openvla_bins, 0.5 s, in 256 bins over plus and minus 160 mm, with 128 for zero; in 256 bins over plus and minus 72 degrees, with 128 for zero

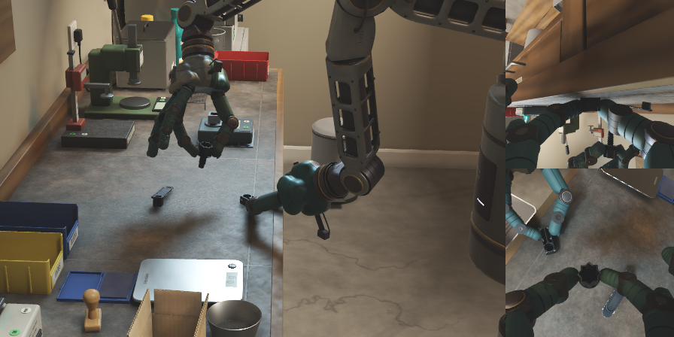R -121 -54 2104, 8 97 -23, -89 -4 -46, 30, tips 0 -31 231, 37 124 232, 0 27 234, -37 124 232. L 22 84 2074, -61 21 76, -72 24 -65, 19, tips 0 26 231, 37 -125 232, 0 -21 233, -37 -124 232. Camera 910, 2 -92 -39

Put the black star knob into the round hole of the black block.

152 149 129 123 140 118 19 128 128 128 128 128 128 128 128 128 128 128 128 128 128 129 128 128 128 5 128 128 128 128 128 128 128 128 128 128 128 128
